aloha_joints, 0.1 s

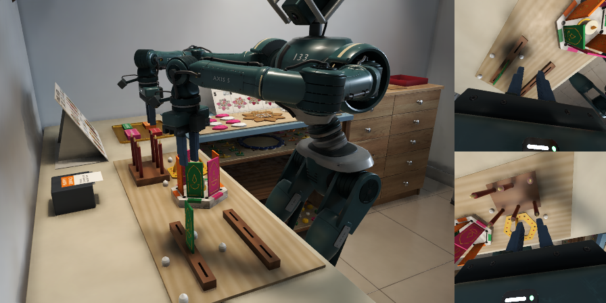R joints 91 52 -85 93 -89 96 -138, 492 -276 972, -1 0 -100, -1 -100 0, 25. L joints 95 36 -88 89 94 -95 -10, 505 165 985, -1 0 -100, -89 -45 1, 26. Torso joints 370. Base. Camera 754 944 1294, -39 -86 -34, -91 41 -1
[1.652, 0.622, -1.539, 1.551, 1.642, -1.654, -0.166, 0.24, 1.585, 0.901, -1.482, 1.631, -1.555, 1.676, -2.403, 0.23, 0.370, 0.000, 0.000, 0.000]

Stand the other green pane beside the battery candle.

[1.675, 0.663, -1.556, 1.499, 1.650, -1.664, -0.425, 0.24, 1.588, 0.900, -1.480, 1.630, -1.553, 1.681, -2.402, 0.23, 0.369, 0.000, 0.000, 0.000]
